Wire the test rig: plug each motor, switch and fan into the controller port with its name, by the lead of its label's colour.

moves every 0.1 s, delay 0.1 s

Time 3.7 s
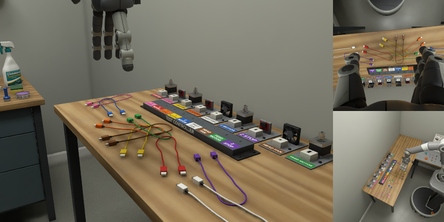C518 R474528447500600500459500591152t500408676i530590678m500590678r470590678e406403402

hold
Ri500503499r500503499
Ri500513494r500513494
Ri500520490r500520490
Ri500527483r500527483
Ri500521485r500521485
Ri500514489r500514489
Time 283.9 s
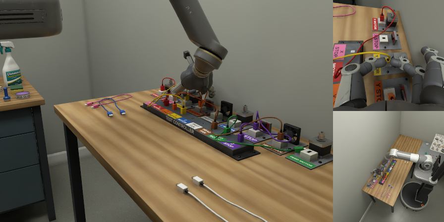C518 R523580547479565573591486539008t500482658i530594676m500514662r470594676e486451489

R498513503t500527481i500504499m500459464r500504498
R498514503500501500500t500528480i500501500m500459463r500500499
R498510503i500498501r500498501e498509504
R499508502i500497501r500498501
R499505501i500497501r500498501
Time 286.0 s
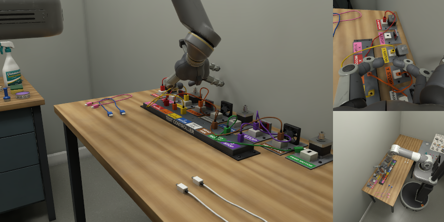C518 R520567530490567573596487525020t500478658i530632650m500521660r470626655e483435486

R494481464491534500500r500498501
R496484461491534502500e466463501
R496486461491534503500r500500499e464468502
R496487461491534504500r500503497e465471500
R497488459490534505500r500503497e468473497
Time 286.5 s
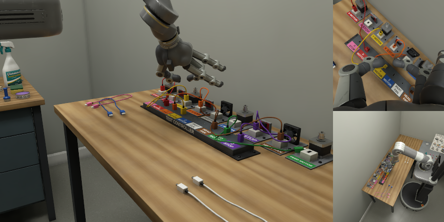C518 R518558510530579554593489465020t500478658i530625656m500521660r470620661e465413486

R498490457490533507500e474476493
R499492456491533508500r500503497e481479490
R500494455492533509500r500503497e492481484
R500496454492533511500r500503497e504482478
R501498455493531512500r500503497
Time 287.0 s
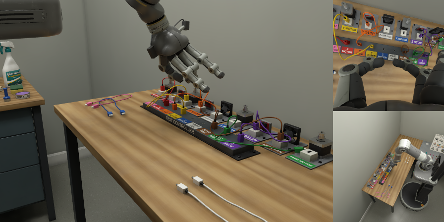C518 R518554485540590518557491418020t500478658i530625656m500521660r470618663e455400480

R502499457494528512500r500503497
R502500460496526512500
R502501463498523511500r500505496
R502502465498521511500r500506495
R503503465499521512500e529500464
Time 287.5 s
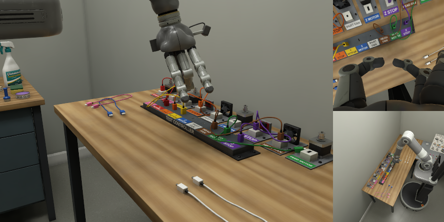C518 R518554462522597494514491401020t500478658i530625656m500521660r470617664e467394463

R503505462501522513500r500505496e529504464
R502507458502523513500r500505496e529507464
R502509453503524515500r500505496e531511463
R502512448505526517500r500503497e533517464
R502516445507528518500e535525464
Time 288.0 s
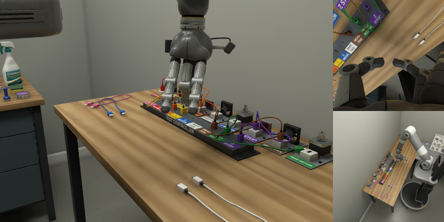C518 R519558439493600493472491404020t500478658i530625656m500521660r470623659e483397444

R502519444509528518500e538533463
R502521447511526516500e537536455
R502522454511523513500
R501521464510519510500
R500519476508514507500
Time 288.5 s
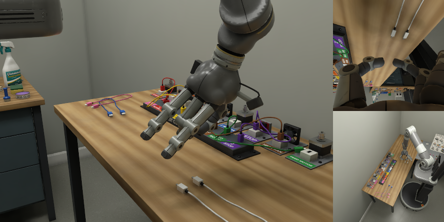C518 R520568412467592521432492427020t500478658i530625656m500521660r470624657e503414421

R499514487505509504500
R499509495502506502500
R499505499501503501500
hold
R500500500
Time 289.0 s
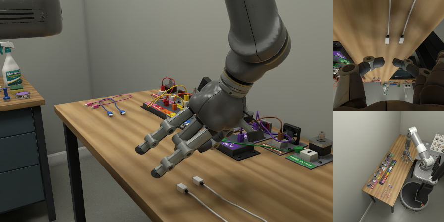C518 R520574407464588532423492436020t500478658i530625656m500521660r470624657e508424409

hold
hold
R503507496504502504500
R506515492509505509500
R508521490511506512500
R508522491511505511500
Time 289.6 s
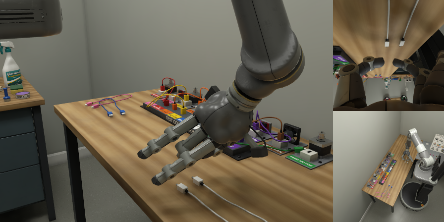C518 R522578405458581540421490439020t500478658i530625656m500521660r470624657e511432405

R505522494508504508500
R502521496505503505500
R501518498503502502500
R500514499
R500509500500500500500
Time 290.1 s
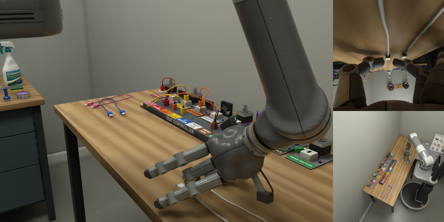C518 R524589403452571552419487442020t500478658i530625656m500521660r470624657e515455395

R500505501
hold
R500502500t500503501m500496501
Rt500504501
Rm500495500
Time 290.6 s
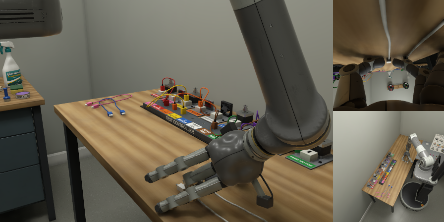C518 R524590403452571552420487442015t500480657i530625656m500518661r470624657e515456395

Rt500503501m500494500
Rt500503501m500494500
Rt500503501m500495500
Rt500499500m500499499
Rt500503498i500496503m500492495r500497503
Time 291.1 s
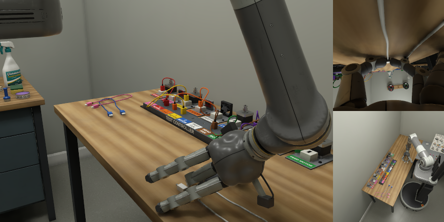C518 R524590403452571551419488442006t500483658i530625656m500513661r470624657e515456395

Rt500507495i500493506m500486491r500493506
Rt500511494i500493506m500481489r500493506
Ri500492506r500492506
R499498500t500512494i500492506r500492506
R499493500t500512493i500492506r500492506
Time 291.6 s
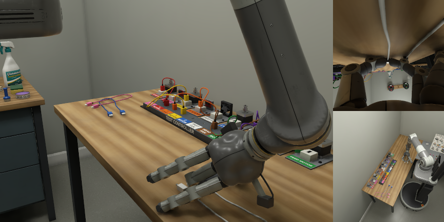C518 R524590403452571551420487442005t500483658i530619661m500511660r470616664e515456395

R499487500i500492506r500492505
R499481500t500511493i500492505m500484490r500492505
R500478500t500507495i500492505m500490494r500492505
R500480500t500506497i500492505m500492496r500492505e496482499
R500488500i500492505r500494503
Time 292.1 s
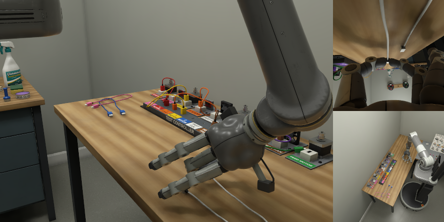C518 R524582403452571551420487442005t500482658i530607670m500511660r470604672e514449396

Ri500492504r500497501
Rt500506496i500492504r500499500
Ri500493503r500497501
R500499501500500499500
R499492506499501494500i500498501r500496501
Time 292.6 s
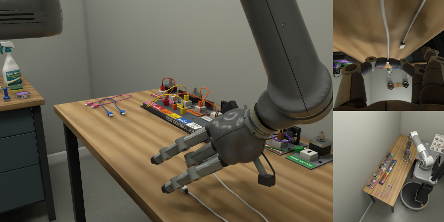C518 R524580403452571551420487442005t500483658i530595676m500511660r470598675e514446395

R499485514497502488500
R498480526496504483500m500491495
R498479537495506479500t500508495m500488493
R500481542492506479500t500509494m500486492
R501484544488506481500t500510494m500485491
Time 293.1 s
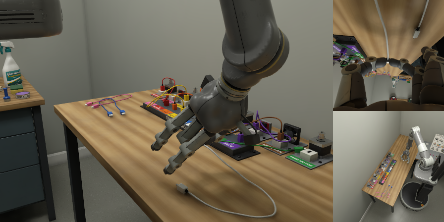C518 R524571416478585549415508448005t500483658i530595676m500511660r470594676e507425399

R501488545486506484500t500512493m500483489
R501492542485506487500t500512492m500482488e482470522
R502494538485505488500t500513492m500481488e486480516
R503496536484505490500e491488514
R503498536483505491500e498496516
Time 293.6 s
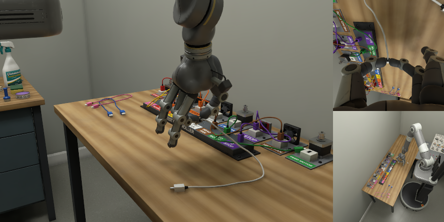C518 R525566439507596525414519453005t500483658i530594676m500511660r470594676e496405411

R506499538482504491500e503502528
R506501540480504492500e506508543
R506503542478504493500e508515552
R507504542477503494500e507521559
R507505540477502494500e504526566
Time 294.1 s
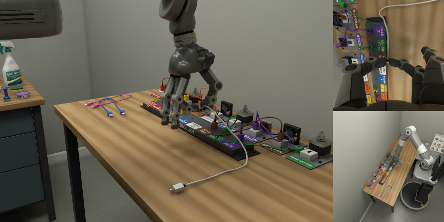C518 R527567459522597489413515453005t500483658i530594676m500511660r470594676e497407429

R507507539477501494500e501533568
R508509539475501495500
R509511538474500495500
R508512531478499496500e494550554
R507511522483499496500e495544538
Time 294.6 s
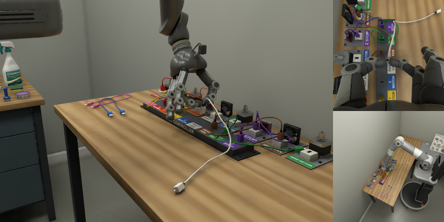C518 R530571479530580448413501451005t500483658i530594676m500511660r470594676e496426465

R506507510489499496500
R504505505494499497500t500512493m500483491r500500501
Rt500511494i500499500m500485492
Rt500507495i500498501m500490495r500498501
Rt500507496i500499500m500491495r500499500
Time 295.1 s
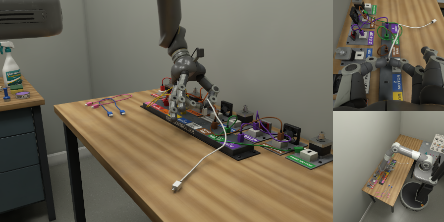C518 R532573484534570437413498450005t500483658i530594676m500512661r470595677e494441477

hold
Ri500501500
hold
hold
R500505503499502502500
R499510506498503503500
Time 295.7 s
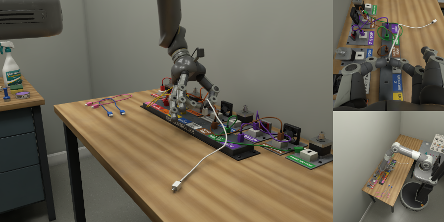C518 R532573483534570438414498450005t500483658i530594677m500512661r470594676e494440477

R499512506498502502500
R499509503499501501500
R499506501
R500503500
R500503500
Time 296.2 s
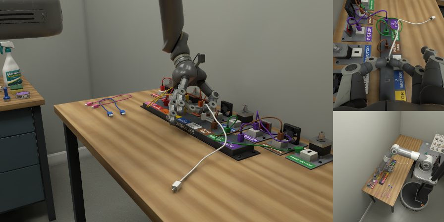C518 R532578486530570435412494453005t500483658i530594677m500512661r470594676e494447479

hold
R501501500
hold
R500501499
hold
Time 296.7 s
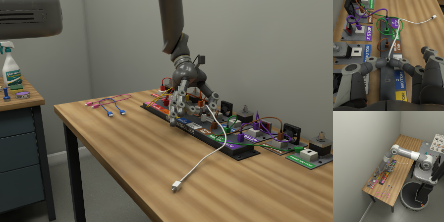C518 R532579486530570435412494453005t500483658i530594677m500512661r470594676e494448479

R500502499m500489494r500501500
R501502500m500490494
R500502500t500508495m500488493
R500503499t500509495m500486492
Rt500510494m500484491
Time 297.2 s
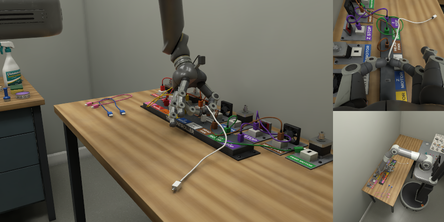C518 R532579486530570435412494453005t500483658i530594677m500512661r470595676e494448479

Rt500511493m500483489
Rt500512492m500481488
Rt500513492m500480487
Rt500515490i500502499m500476484r500501499
R500502499501498498500t500523484i500503498m500466473r500503499
R499502499502496496500t500526480i500502499m500461466r500502499
R499504498501496497500t500527480m500460466r500499500
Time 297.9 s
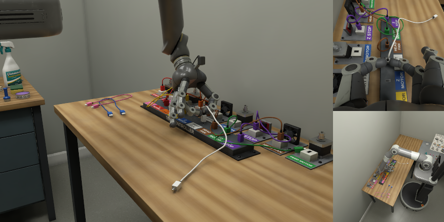C518 R532580486532570436412495452005t500483658i530595676m500512661r470596676e494448480

R500506498t500527479i500499501
R500507498
R500507498
hold
hold
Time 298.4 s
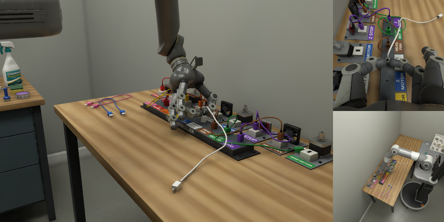C518 R532580486536570438414499449005t500483659i530596676m500511661r470595676e493447480

R500510497
R500513496
R501512496
hold
R500509497
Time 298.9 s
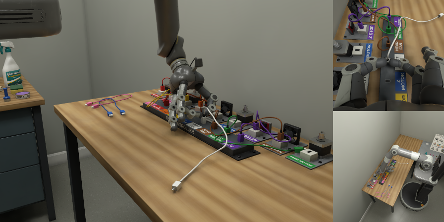C518 R532581486536570438414499449005t500483659i530595676m500512660r470595676e493448481

R500506498
R500505498
hold
R500505498
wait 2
R500503499t500515491m500477485
R501500500t500499500m500499500
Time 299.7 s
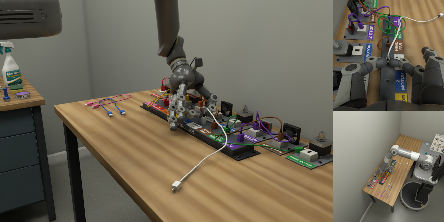C518 R532581486536570438414499449005t500483659i530595676m500511661r470595676e493448481

R501499501t500498500m500501500
R500499502t500497500m500503500
R498496504t500495500m500504500
R496493507t500493500i500508496m500508500r500509496
R494488511t500496499i500517491m500507499r500519490
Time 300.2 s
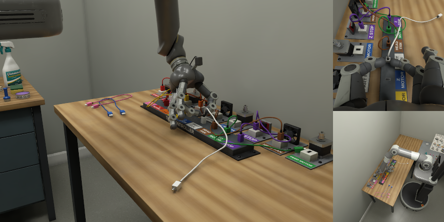C518 R531580487536570438414498449011t500480659i530596676m500514661r470595676e492447481

R492484511500499502500i500518489r500520488
R491483497503490508500t500500499i500514491r500516489
R490485480506480514500r500512491e515458461
R489487464507474518500t500501500i500507494r500509493e520455444
R488490455505472521500i500505496e520460435
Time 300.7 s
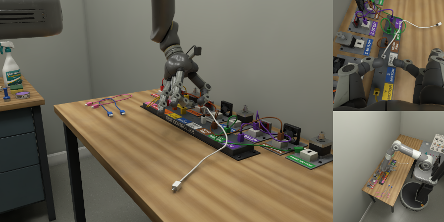C518 R526572485537578449427490432020t500477658i530615665m500520660r470621660e494435474

R487493449503471523500i500505496r500502498
R488495446501471523500i500506495
R488496443499472522500
R488497442498473522500i500505496e507487432
R488499442497473521500e504492434
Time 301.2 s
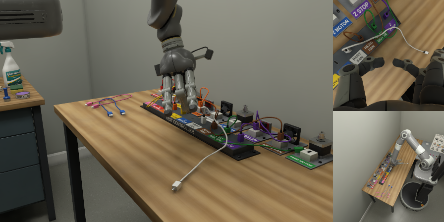C518 R520569456523592467482471406019t500478658i530619662m500520660r470624657e502417438

R489500443497474520500i500505496e500495441
R489501444496474519500i500503497e497498447
R489502443496474519500
R489504444496474520500i500502498
R490505446496474520500i500504496
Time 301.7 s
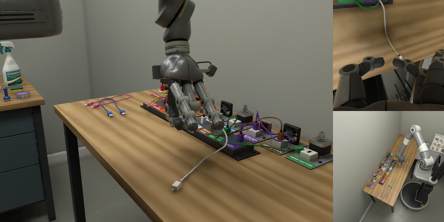C518 R514569424505595468541469414019t500478658i530622660m500520660r470624657e502415406

R491506451496475520500e497511463
R492506458497477520500
R494507465497479518500
R496507476497483515500
R498506486497487511500
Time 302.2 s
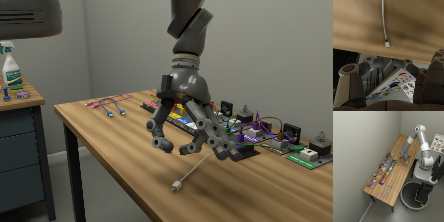C518 R510573401487591460581487443019t500478658i530622659m500520660r470624657e501420388

R500504493497492506500
R500502498497496502500
R500501500
hold
R500500500500500500500
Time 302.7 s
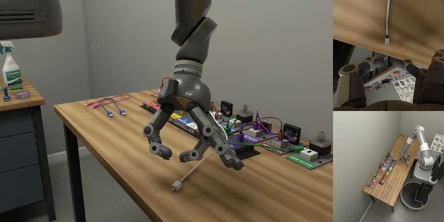C518 R509574398484588455588492453019t500478658i530622659m500520660r470624657e504424388

hold
hold
R502507504493500502500
R504515508487500505500
R506520512485500506500
R505521511485500505500
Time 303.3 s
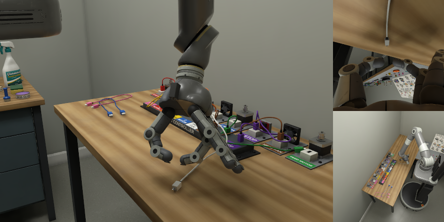C518 R510577399481583447588490453019t500478658i530622659m500520660r470624657e509430396

R502521507488500504500
R502521505491500503500
R501518503
R500514501
R500509500
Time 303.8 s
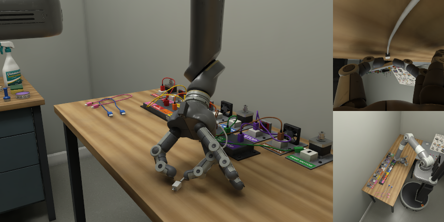C518 R512588403476570433588487455019t500478658i530622659m500520660r470624657e517448414

R500505500
R500503500i500503498
hold
Ri500502498
Rt500504501m500495500
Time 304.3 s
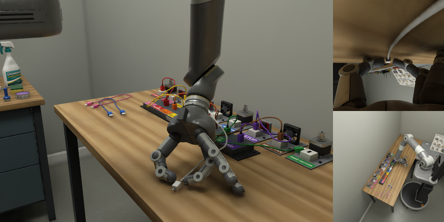C518 R512590403476570433589487455019t500478657i530624658m500520660r470624657e517450414

hold
Rm500495500
Rt500503500m500495500
Rt500503500m500495500
Rt500503500m500495500
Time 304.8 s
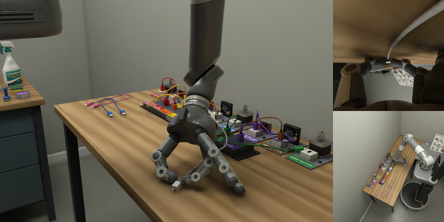C518 R511590403476570433589488455009t500482657i530625657m500515660r470624657e517450414

Rt500500499m500497499
Rt500504497i500495505m500491494r500495504
Rt500509495i500493506m500484490r500493506
Rt500510494i500493506m500484489r500492506
R500499500t500512494i500492506m500483490r500492506
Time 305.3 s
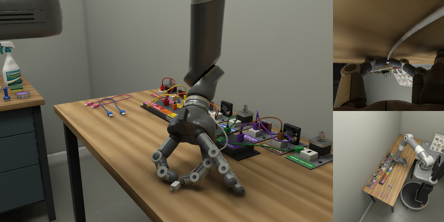C518 R512591403476570433589487455006t500482657i530623659m500512659r470621660e517450414

R500495500i500492506r500492506
R499490500i500492506m500482490r500492505e499491494
R499484500i500492506r500492505
R500480499t500509495i500492505m500487493r500492505
R500479500t500505497i500492505m500492496r500492505
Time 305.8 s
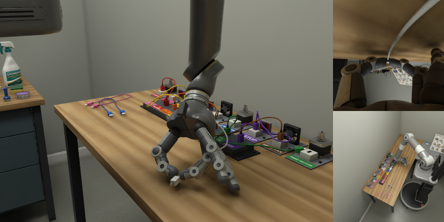C518 R512586403476570433588487455005t500483658i530613666m500512660r470608669e516446413

R500483500i500492505r500492505
R500492500i500492505r500492504
Ri500492504
hold
hold
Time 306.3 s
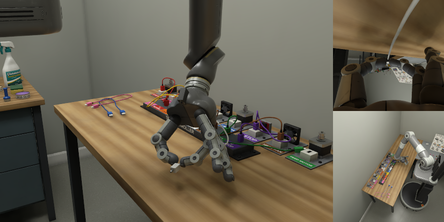C518 R512580403476570433589487455005t500483658i530600674m500512660r470597676e515440412

R499492508503504498500t500506497i500496501r500498501
R499483517507508495500
R500479531511513491500t500506496i500498501m500491495r500499500
R500479543513517488500e487468488
R501480551513519486500t500507496m500489494e487470493
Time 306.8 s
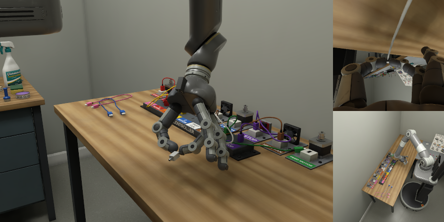C518 R511574411475578443582486444005t500483658i530594676m500512660r470594677e512431409

R502482555512519485500t500509495m500487493e487471500
R504484557512517484500t500510494m500486491
R505485558512516482500t500511493m500484490
R507487558511514482500t500512493m500482489
R508488558510512481500
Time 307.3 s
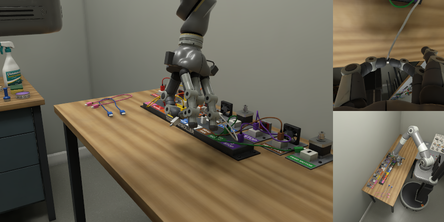C518 R513565441486594470553482417005t500483658i530595676m500512660r470594676e505416412

R511490558510509480500
R513491557510507480500e485483542
R515493554509505480500e486489543
R518495552509502480500e486494544
R521498549510499480500e491501539
